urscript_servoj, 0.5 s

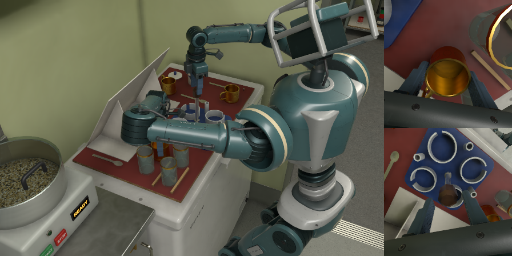R joints 98 7 -87 75 97 -96 1, 487 21 205, 0 0 -100, -92 38 0, 48. L joints 106 48 -122 104 -84 68 -78, 453 240 63, 0 0 -100, -77 64 0, 65. Torso joints 405. Base. Camera -396 878 1007, 56 -53 -63, -69 -72 -1
servoj([1.7187, 0.1265, -1.5126, 1.3030, 1.6927, -1.6791, 0.0092]) # right
rq_move(143) # right
servoj([1.8465, 0.8359, -2.1276, 1.8138, -1.4660, 1.1937, -1.3533]) # left
rq_move(104) # left
set_torso([0.405])
set_base([0.000, 0.000, 0.0000])

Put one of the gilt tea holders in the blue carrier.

servoj([1.7631, 0.2567, -1.5140, 1.3741, 1.7333, -1.7051, 0.0034]) # right
rq_move(69) # right
servoj([1.9009, 0.6856, -2.0433, 1.7239, -1.3482, 1.2853, -1.4893]) # left
rq_move(118) # left
set_torso([0.406])
